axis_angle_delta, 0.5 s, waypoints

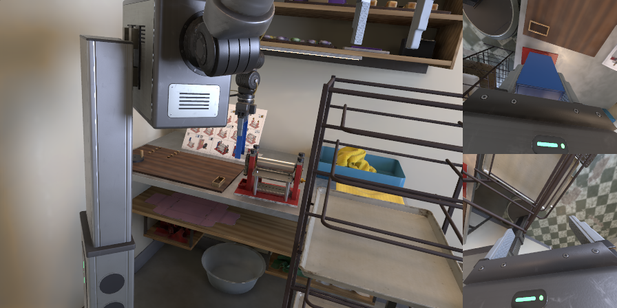R 300 -414 1450, 0 0 -100, 0 -100 0, 110. L 450 301 1076, 0 0 -100, 68 73 0, 66. Base. Camera -225 -862 1423, 46 83 -32, 89 -45 10

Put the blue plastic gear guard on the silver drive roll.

right position: -0.1 0.0 0.0
left position: 2.4 -1.2 -5.6; rotation: -0.02 -0.04 -1.00 3.5; gripper: 5.6
base: 0.0 0.0 0.0
